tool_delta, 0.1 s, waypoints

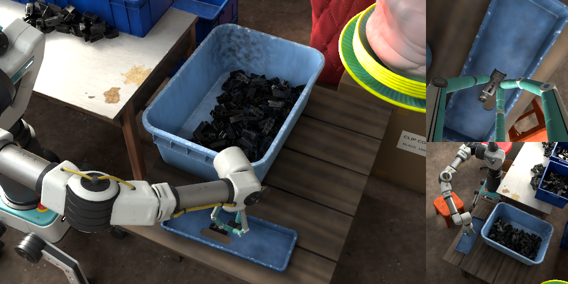R 30 1269 756, 2 100 3, -44 3 -90, 16, tips 0 -20 199, 5 11 196, -5 11 196. Camera 1329, -2 76 64, 100 2 0

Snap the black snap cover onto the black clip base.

R466502500496500501484t500515496i496490497m504490497
